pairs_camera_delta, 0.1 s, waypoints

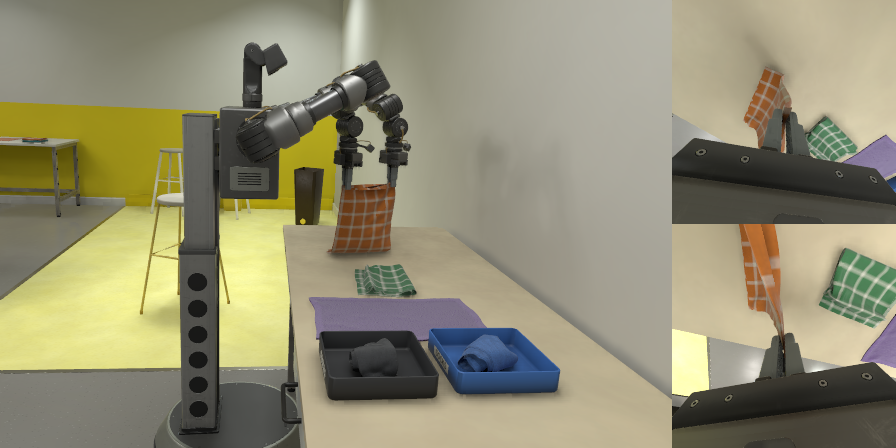R 38 -134 1924, -4 97 22, 57 21 -80, 6. L 209 -151 2041, -4 97 22, 57 20 -80, 8. Base. Camera 1385, 5 -97 -22

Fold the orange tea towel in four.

R: position x=+2 y=-31 z=-16 rotation rx=+0.2 ry=-11.9 rz=-2.6 grip=+1 | L: position x=-27 y=-41 z=+15 rotation rx=+0.5 ry=-12.1 rz=-2.3 grip=-3 | base forward=+0 left=+0 turn_left=+0.0
